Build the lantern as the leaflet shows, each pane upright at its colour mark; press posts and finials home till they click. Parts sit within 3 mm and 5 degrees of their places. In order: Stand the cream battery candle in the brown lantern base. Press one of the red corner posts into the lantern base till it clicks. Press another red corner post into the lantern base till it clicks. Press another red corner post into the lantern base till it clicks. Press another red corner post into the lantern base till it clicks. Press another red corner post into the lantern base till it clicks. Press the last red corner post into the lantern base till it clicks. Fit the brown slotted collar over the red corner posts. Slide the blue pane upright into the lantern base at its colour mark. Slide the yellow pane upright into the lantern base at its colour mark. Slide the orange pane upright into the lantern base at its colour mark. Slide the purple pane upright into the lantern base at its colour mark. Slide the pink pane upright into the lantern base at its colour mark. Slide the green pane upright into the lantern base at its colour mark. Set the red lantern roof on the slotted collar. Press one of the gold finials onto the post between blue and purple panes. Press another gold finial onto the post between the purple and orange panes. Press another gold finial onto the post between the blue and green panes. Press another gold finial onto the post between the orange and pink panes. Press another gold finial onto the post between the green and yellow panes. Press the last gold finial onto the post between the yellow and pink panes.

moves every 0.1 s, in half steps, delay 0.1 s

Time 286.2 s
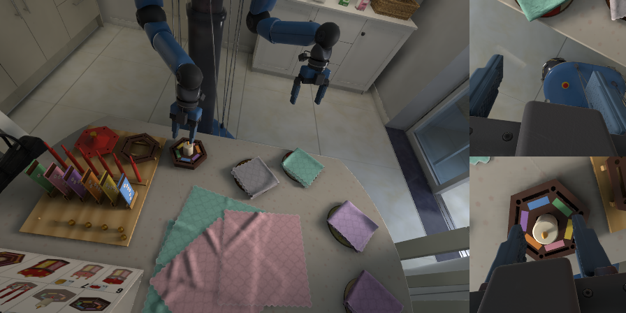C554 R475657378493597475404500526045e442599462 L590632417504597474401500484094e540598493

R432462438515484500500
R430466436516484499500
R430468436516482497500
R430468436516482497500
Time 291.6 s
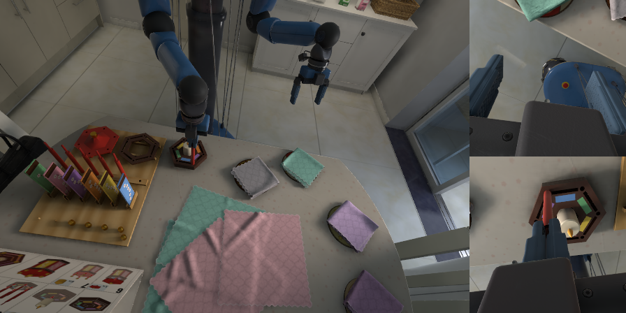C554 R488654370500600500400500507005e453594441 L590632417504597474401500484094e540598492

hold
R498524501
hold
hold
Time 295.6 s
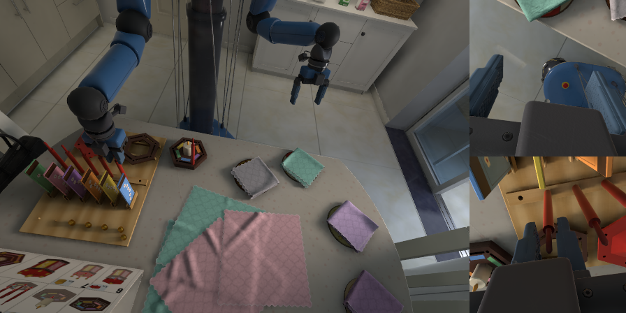C554 R431656349500600500400500509022e438591429 L590632417504597474401500484094e540598492

hold
R500500500500500500500
hold
hold
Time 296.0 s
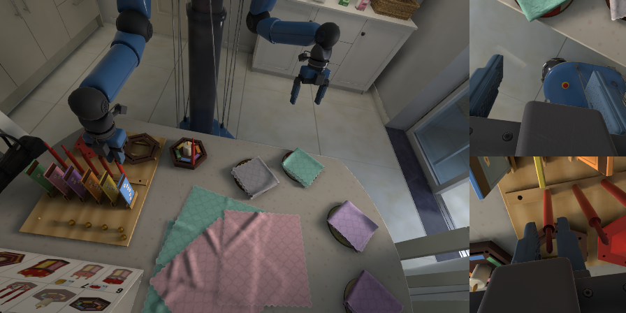C554 R431656350499600501400499509017e438591429 L590632417504597474401500484094e540598492

hold
hold
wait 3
R500484500
R505472503
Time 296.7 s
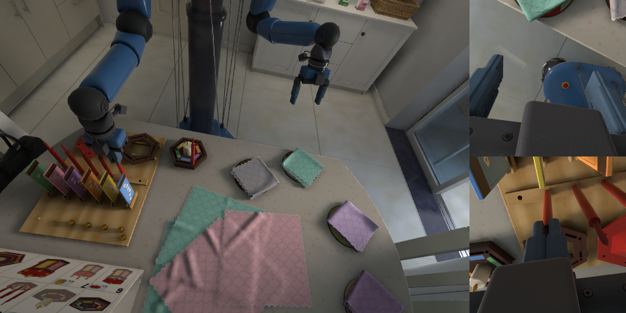C554 R431655350500600501400499509005e438591429 L590632417504597474401500484094e540598492

R521470512
R540472521500502500500
R564474530500504500500
R584476541500504500500
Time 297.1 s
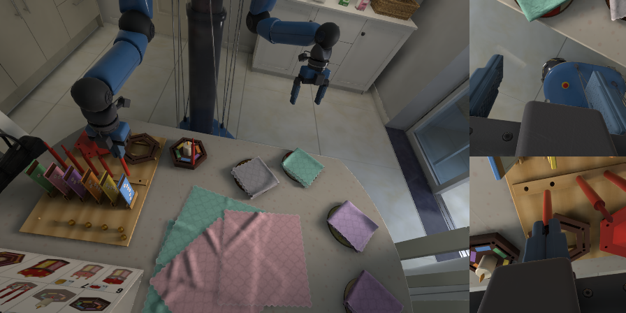C554 R437649353499600500401499510005e441593434 L590632417504597474401500484094e540598492

R589478543500504500500
R589480543501504497500
R590482545501504497500
R590482545500504500500
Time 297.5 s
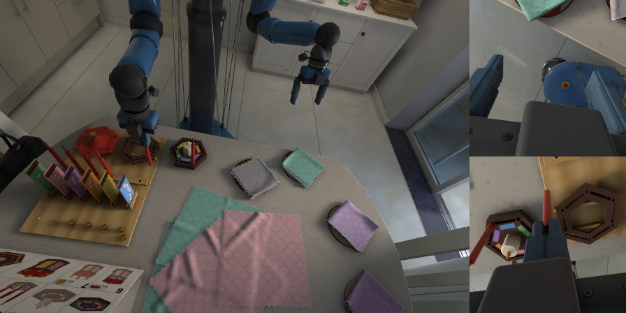C554 R457644362500600500401500513005e445595442 L590632417504597474401500484094e540598493

R589482543500504500500
R589482543501504497500
R591482543501504497500
R589484541499504498500
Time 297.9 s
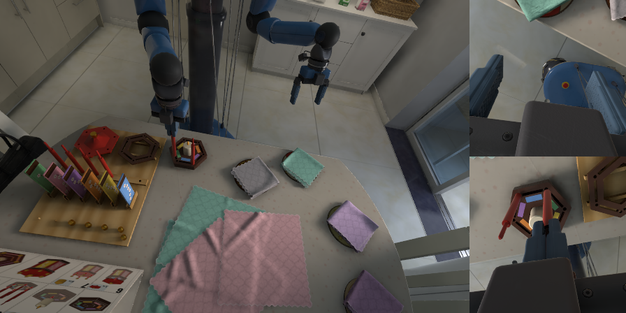C554 R477640373500600500401500516005e449596446 L590632417504597474401500484094e540598492

R582496539500504500500
R570510535502504499500
R552528524
R534540514499502498500
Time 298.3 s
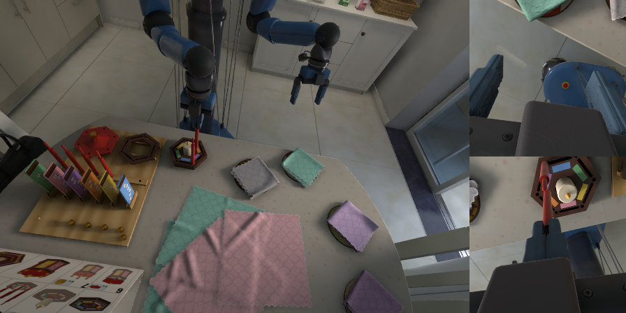C554 R494640381499600500402499519005e452596448 L590632417504597474401500484094e540598492

R518544509
R506542505
R501526502
hold
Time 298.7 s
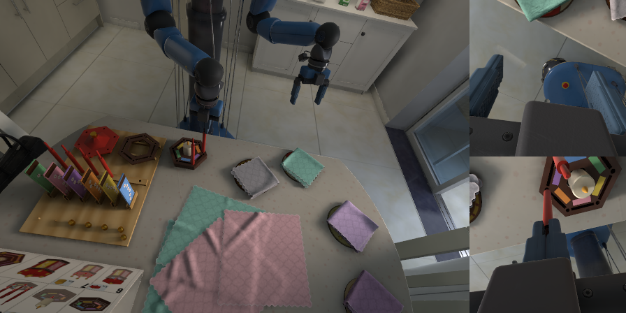C554 R497650383500600500402500520005e452596449 L590632417504597474401500484094e540598492

R500500500
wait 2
R500504500
R501508502
R501512502
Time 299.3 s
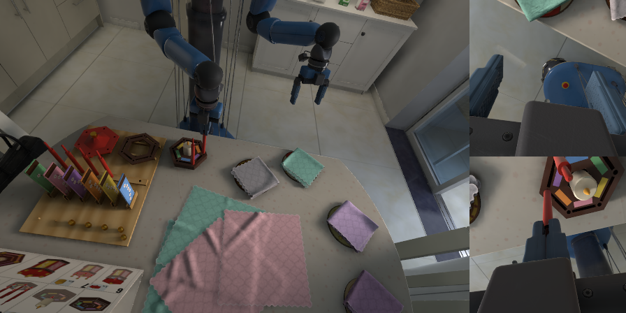C554 R497651383500600500402500520005e452596449 L590632417504597474401500484094e540598492

R501516502
R500516500
R500516500
R500518500
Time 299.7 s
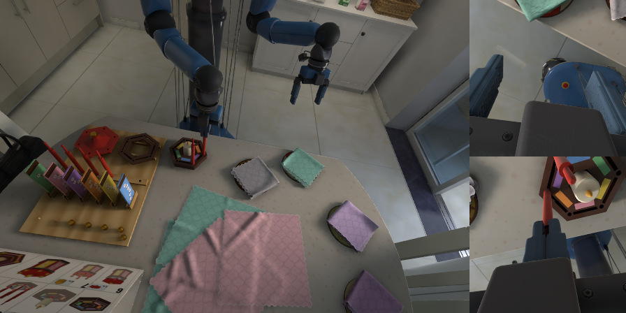C554 R497654383500600500402500520005e452596449 L590632417504597474401500484094e540598492

R500524500
R498526501
R498524501
hold
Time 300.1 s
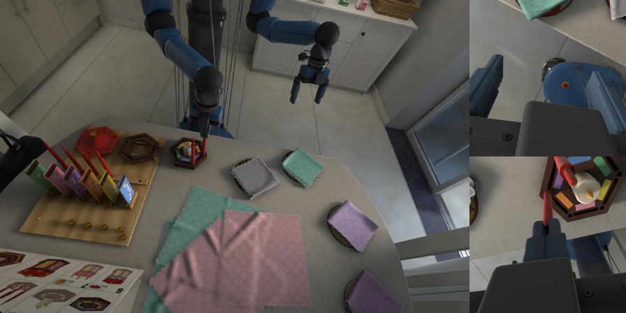C554 R497654383500600500402500520005e453596448 L589632418504596474401500484094e540598493

hold
R499512503
R499500503500500500512
R500498500
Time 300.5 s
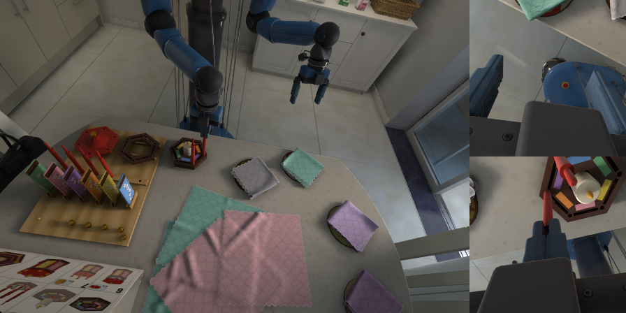C554 R497654383500600499402500520005e452597449 L590632417504597474401500484094e540598493

R500498500
hold
R499494503
R501478502
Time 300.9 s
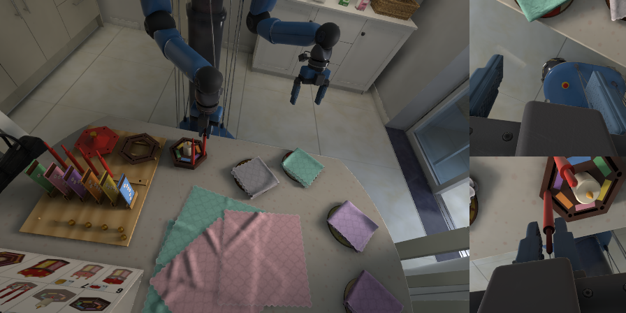C554 R497654383500600500402500520017e452597449 L590632417504597474401500484094e540598492

R500460500
R499452498
R495456497502500499505
R479468492
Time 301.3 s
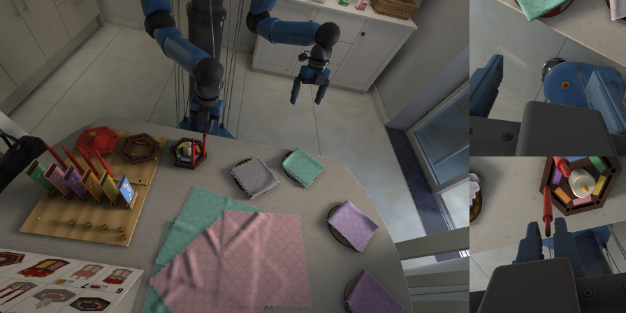C554 R497645383500600500402500520017e452596448 L590632417504597474401500484094e540598492

R460480485
R435488474
R416494466
R407500464
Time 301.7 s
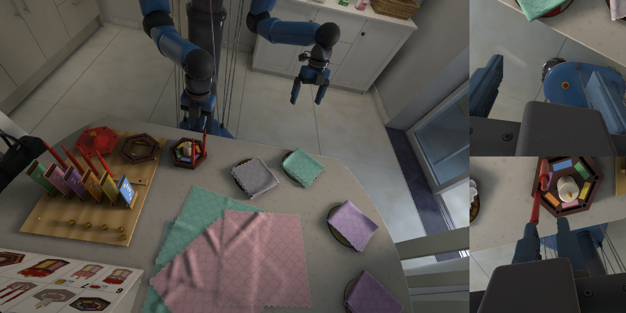C554 R486641378500600500402500520022e449597448 L590632417504597474401500484094e540598492

R404500463
R406500463
R406500463
R406500463
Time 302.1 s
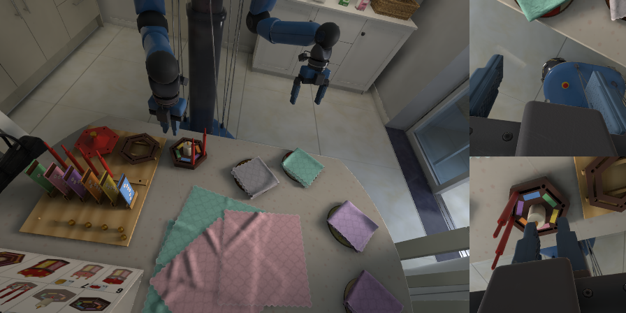C554 R468641371501600501402501520022e446597446 L590632417504597474401500484094e540598492

R406500463
R408500462
R406500463
R407500464
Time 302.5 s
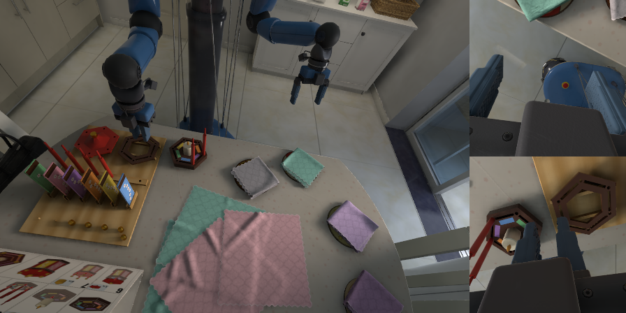C554 R444641361501600501402501520022e441595439 L590632417504597474401500484094e540598492

R407500464
R413502465498498501500
R423506468
R445512478
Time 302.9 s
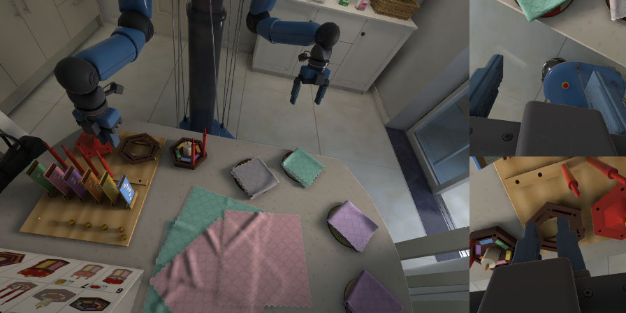C554 R424642353501600500402501519022e435592431 L590632417504597474401500484094e540598492

R469514489
R488510495
R497502499
hold
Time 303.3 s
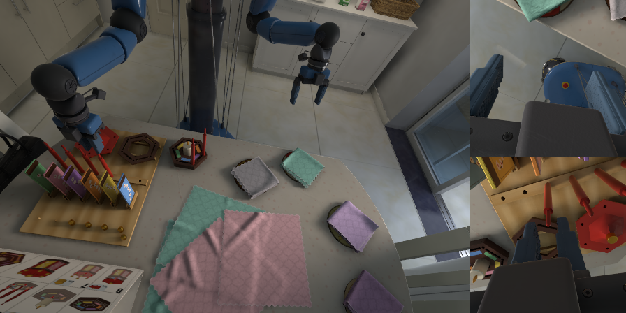C554 R418644350501600500402501519022e434591429 L590632417504597474401500484094e540598492

hold
R501522502
R501546502
R500552500
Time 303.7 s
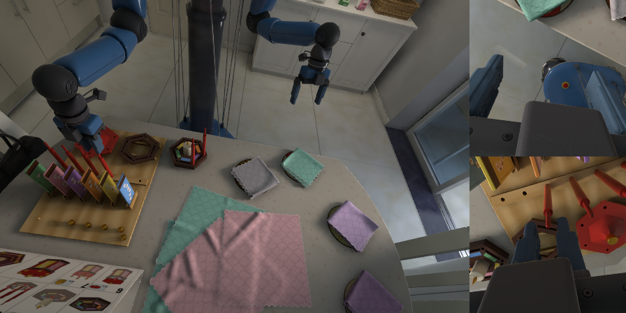C554 R418648351500600500402500519022e434591429 L590632417504597474401500484094e540598493

R500544500
R500524500
hold
R500500500
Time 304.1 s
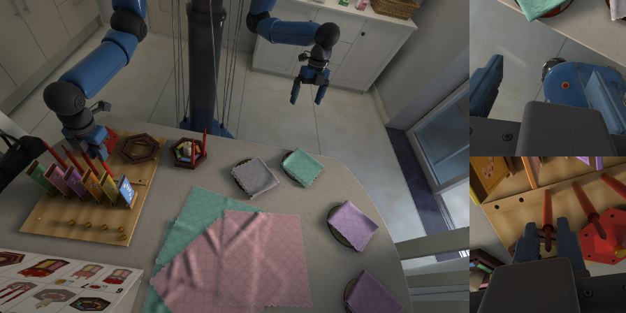C554 R418655351500600500402500519022e434591429 L590632417504597474401500484094e540598492

R500500500501502502478
hold
R500498500500500500500
hold
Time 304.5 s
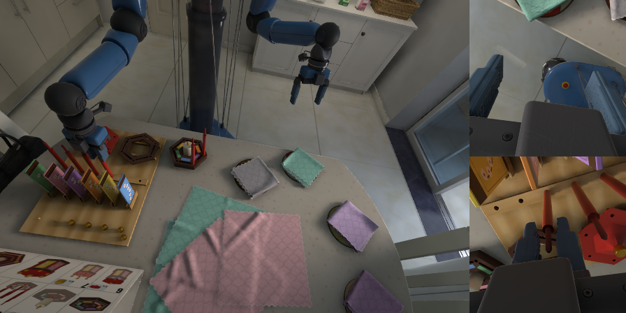C554 R418655351500600500402500520014e434591429 L590632417504597474401500484094e540598492

hold
hold
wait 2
R502486499
R505474503
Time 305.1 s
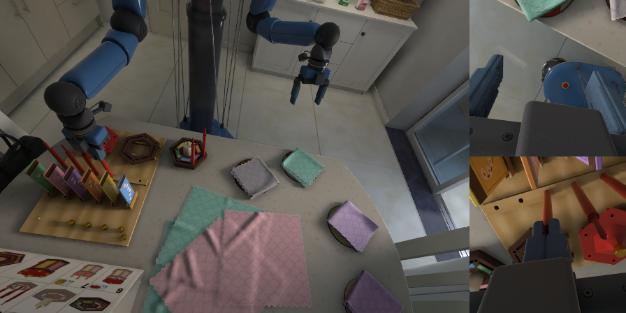C554 R418655351500600500402500520005e434591429 L590632417504597474401500484094e540598492

R522472510
R545476517
R569482526
R586488534
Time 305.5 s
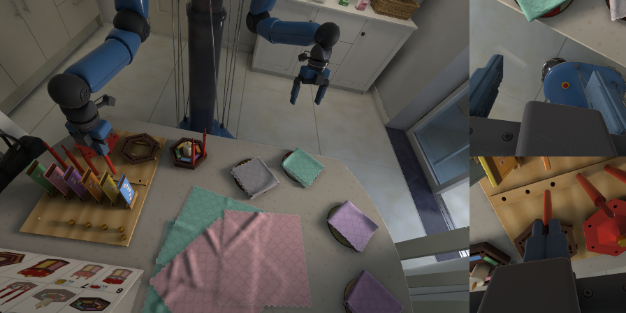C554 R425649353500600500402500520005e437593434 L589632417504597474401500484094e540598492

R596490537
R596490537
R596492537
R595494535
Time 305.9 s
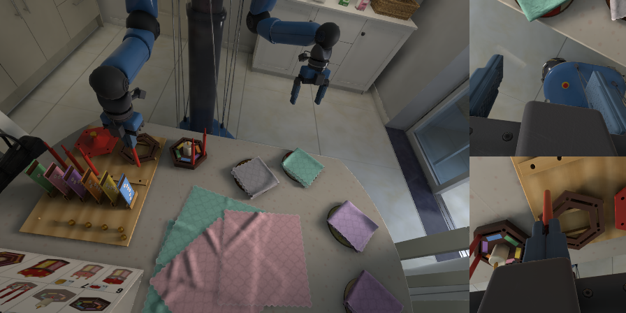C554 R446647362499600500402499520005e443596442 L590632417504597474401500484094e540598493

R593494536
R591494534
R576500528
R557510522
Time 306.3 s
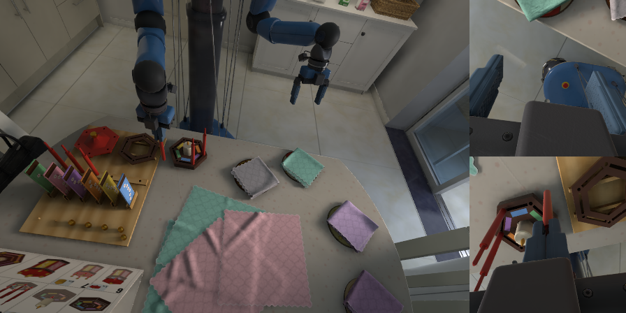C554 R466646370499600500402499520005e446597447 L590632417504597474401500484094e540598492

R531518513
R512522505
R503514501
hold
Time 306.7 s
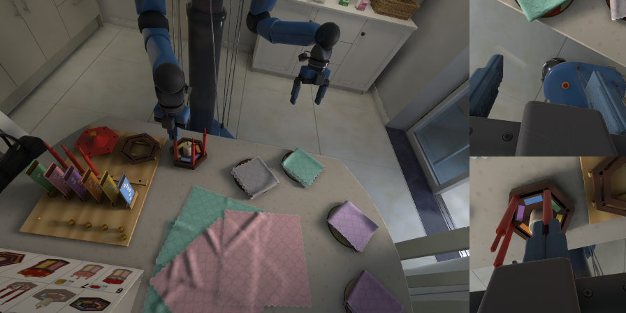C554 R473649372500600500402500520005e447597447 L590632417504597474401500484094e540598492

R500500500500502500500
hold
hold
R499504498
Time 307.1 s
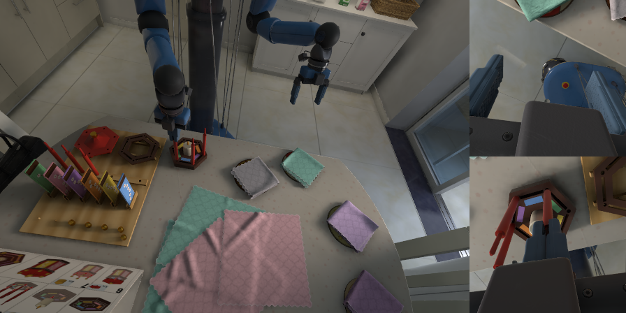C554 R473650372500600500402500520005e447597448 L590632417504597474401500484094e540598492

R499508498
R500510500
R500514500
R500516500
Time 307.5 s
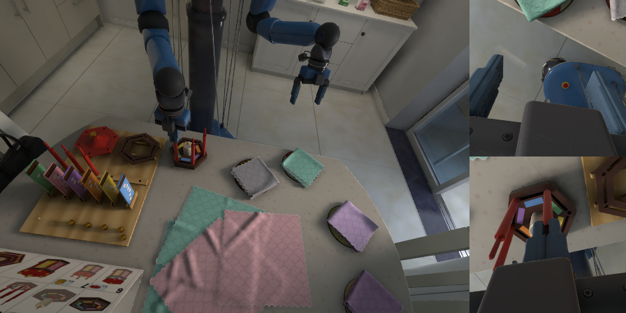C554 R473652372500600500402500520005e447597447 L590632417504597474401500484094e540598492

R500516500
R501520502
R499526503
R499526503
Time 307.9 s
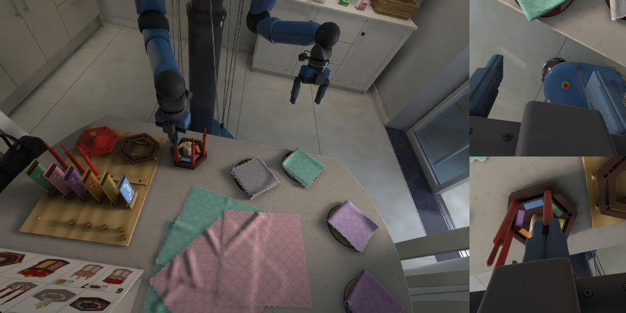C554 R473654372499600500402499520006e447597447 L590632417504597474401500484094e540598493

hold
hold
R499510503
R499500503502500499512
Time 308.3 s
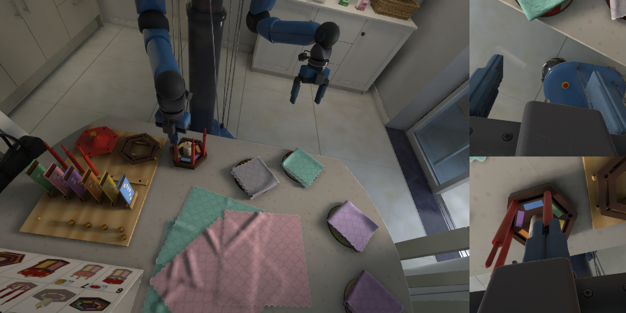C554 R473654372500600500402500520005e447597448 L590632417504597474401500484094e540598493

R500496500
hold
hold
R501494502
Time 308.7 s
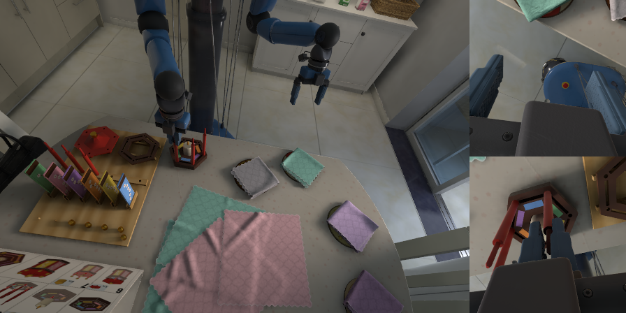C554 R473654372500600500402500520017e447597447 L590632417504597475401500484094e540598492

R501476502
R500456500
R497452499
R491458499500500500505
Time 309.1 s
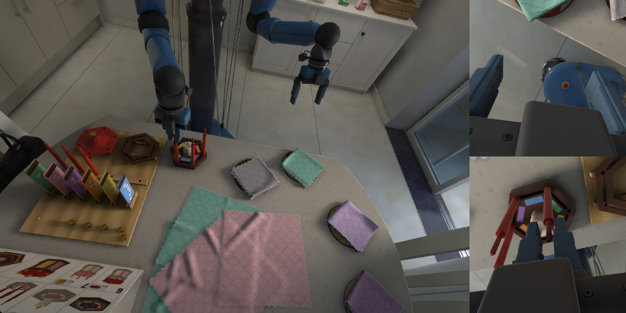C554 R473649372500600500402500520017e447597447 L590632417504597474401500484094e540598492

R470468493
R446480483500502500500
R421490477500504500500
R403498472500504500500
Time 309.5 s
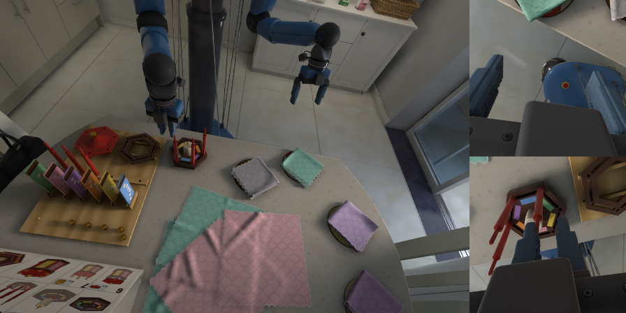C554 R466641370500600500402500521022e446596446 L590632417504597474401500484094e540598492

R396500470500504500500
R396500470500504500500
R396500470501504502500
R397500472499504503500
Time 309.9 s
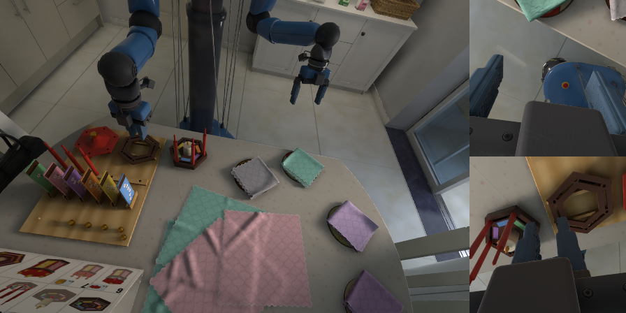C554 R441641362501600501403501525022e440595440 L590632417504597474401500484094e540598492

R396500470498504501500
R397502472500504500500
R401502473501504502500
R409506472499504503500
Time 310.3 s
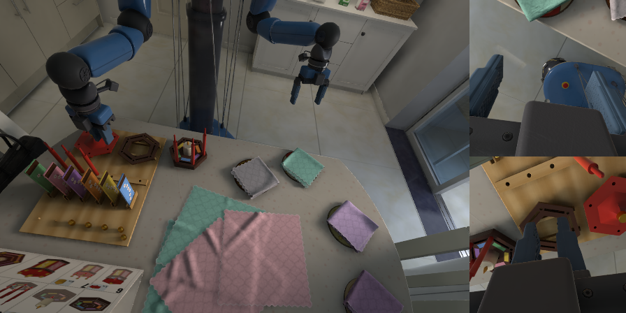C554 R421641357501600500404501527022e435593434 L590632417504597474401500484094e540598492

R437512480
R465516490500502500500
R486510496
R496502499
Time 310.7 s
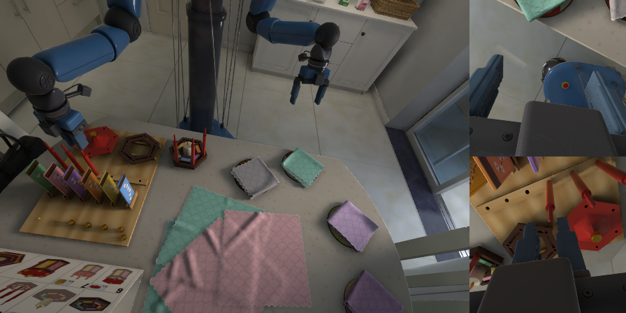C554 R406644352501600500404501529022e429590428 L589632417504597474401500484094e540598492

hold
hold
R500522500
R500546500499500503500
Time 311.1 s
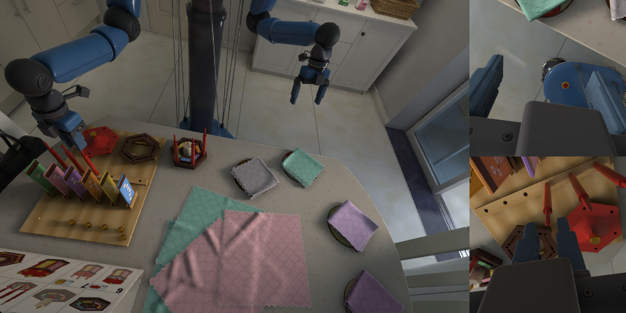C554 R406645352501600500404501529022e429590428 L590632417504597474401500484094e540598492

R500552500
R501544502
R500526500
hold
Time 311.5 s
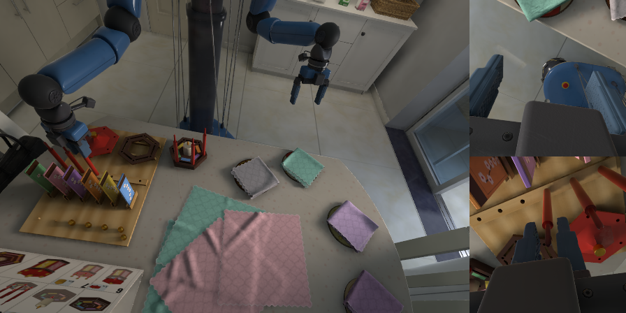C554 R406655352500600500404500529022e429590428 L590632417504597474401500484094e540598492

hold
R501498502500500500478
hold
hold
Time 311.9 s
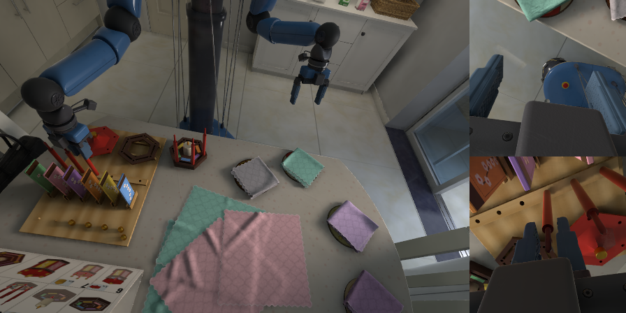C554 R406656352500600500404500529022e430590428 L590632417504597474401500484094e540598492

hold
hold
hold
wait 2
R500486500
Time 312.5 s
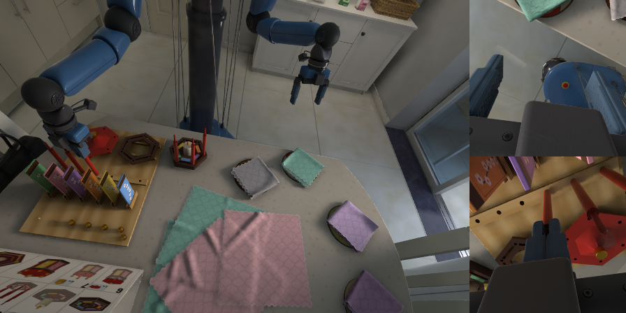C554 R406656352500600500404500529005e430590428 L590632417504597474401500484094e540598492

R504472501
R520470510
R540474521500498500500
R565478534
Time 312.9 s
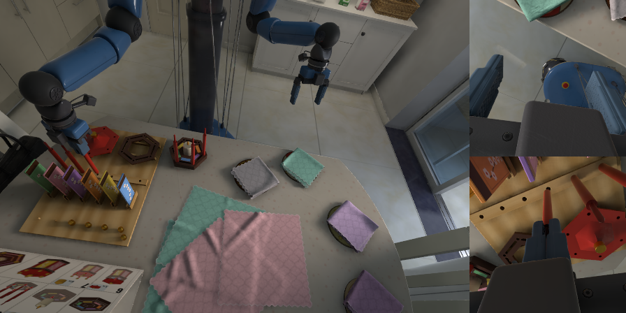C554 R408651353500600500404500529005e431591430 L590632417504597474401500484094e540598492

R583480543502496499500
R588484546
R588486546500496500500
R588486546499496498500
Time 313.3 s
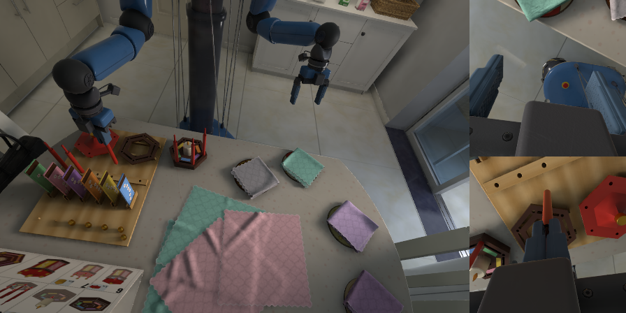C554 R424647362499600500404499527005e437595440 L590632417504597474401500484094e540598492

R590486547501496497500
R590486547502496499500
R590486545500496500500
R590486545499496498500
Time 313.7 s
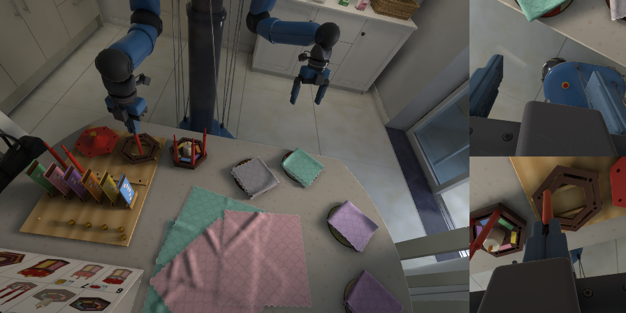C554 R444643372499600500403499524005e442598451 L590632417504597474401500484094e540598492

R588486546501496497500
R588486546502496499500
R590486545500496500500
R590486545499496498500
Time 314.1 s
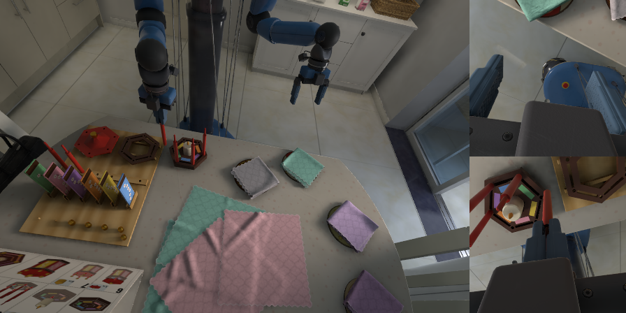C554 R464640383499600500402499521005e443598458 L590632417504597474401500484094e540598492

R588490546501496497500
R582502541501496497500
R572516534
R552530525502498499500
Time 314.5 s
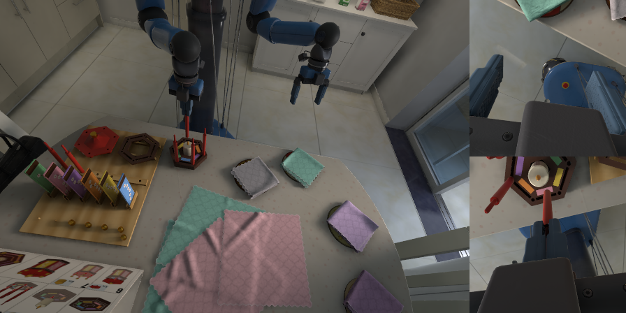C554 R483638393499600499402500518005e444599460 L590632417504597474401500484094e540598492

R535542516
R519546509499498498500
R508542504
R503526501
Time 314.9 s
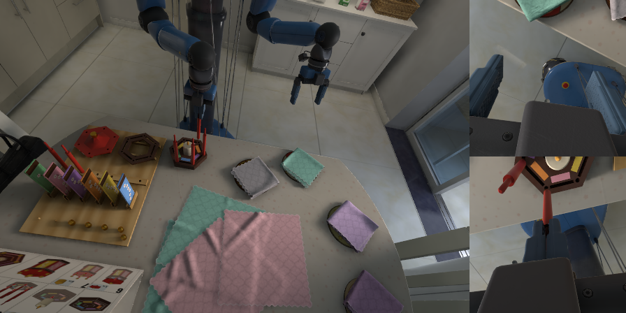C554 R491648397500600500401500516005e444599461 L590632417504597474401500484094e540598492

R500508500
hold
hold
hold
hold
